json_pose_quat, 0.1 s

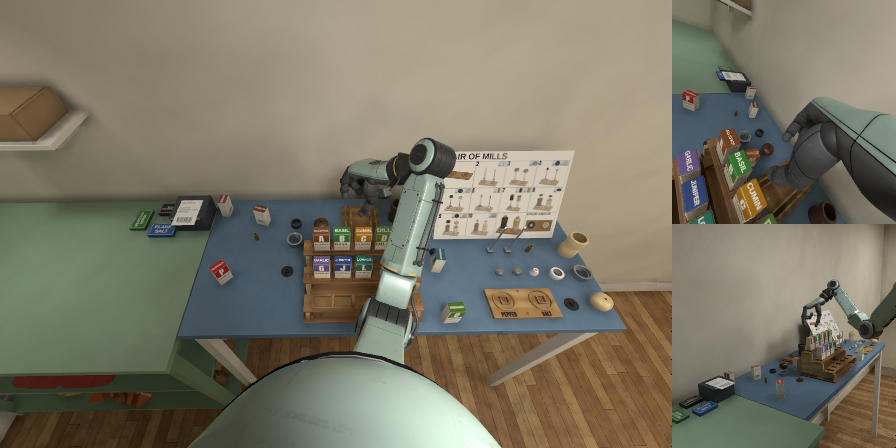R 655 2 268, -3 22 -98, 73 67 13, 31, tips 20 21 149, 19 91 150, 8 52 89, -13 49 80. Base. Head 5 50. Camera 106 6 837, 64 5 -77, 8 -100 0
{"arm": {"position": [0.655, 0.002, 0.268], "rotation": [0.056, -0.396, -0.912, -0.094], "gripper": 0.031, "thumb": [0.020, 0.021, 0.149], "index": [0.019, 0.091, 0.150], "middle": [0.008, 0.052, 0.089], "ring": [-0.013, 0.049, 0.080]}, "base": [0.000, 0.000, 0.000], "head": [0.080, 0.879]}

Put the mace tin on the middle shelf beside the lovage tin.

{"arm": {"position": [0.675, 0.026, 0.239], "rotation": [0.075, -0.328, -0.937, -0.093], "index": [0.019, 0.090, 0.150]}}
